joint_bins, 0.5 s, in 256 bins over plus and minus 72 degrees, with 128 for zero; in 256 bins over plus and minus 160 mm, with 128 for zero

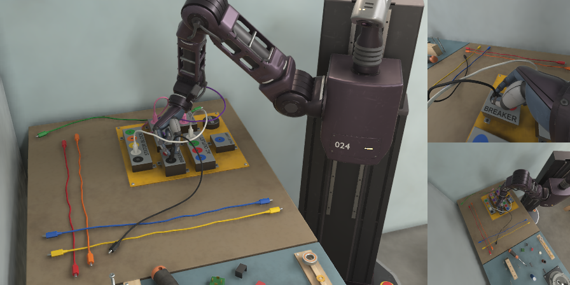R joints 163 37 82 134 -86 -69 -106, 179 -456 62, 52 37 -77, 50 -87 -8, 1, tips 10 29 104, 13 48 105, 6 38 52, -8 36 46, -18 35 43. Torso joints 503. Base. Camera 1254 -65 829, -81 -21 -55, -24 97 -1

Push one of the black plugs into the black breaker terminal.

128 129 130 126 129 129 128 0 128 128 128 128 129 128 128 128 128 128 128 128 128 128 128 128 128 128 128
